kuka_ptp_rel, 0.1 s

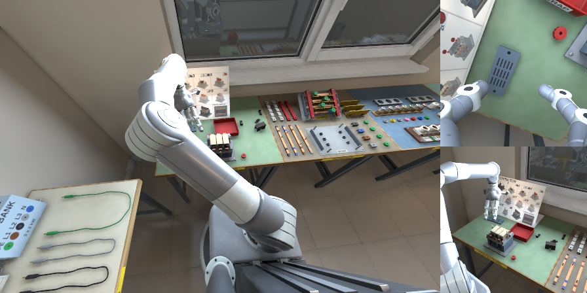R joints -66 51 -63 81 19 91 127, 606 303 116, 0 0 -100, -89 -45 0, 74, tips 0 -49 175, 30 125 156, 0 48 177, -30 123 158. Torso joints 645. Base. Head -3 56. Camera 11 153 702, 56 -3 -83, -6 -100 0

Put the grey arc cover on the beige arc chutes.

PTP_REL {A1 0.57, A2 2.49, A3 -0.65, A4 -2.01, A5 1.35, A6 1.55, A7 5.70}
GRIP(63.5)
SET_thumb({thumb_x 0.0, thumb_y 2.8, thumb_z -4.9})
SET_middle({middle_x 0.0, middle_y -4.0, middle_z -6.7})
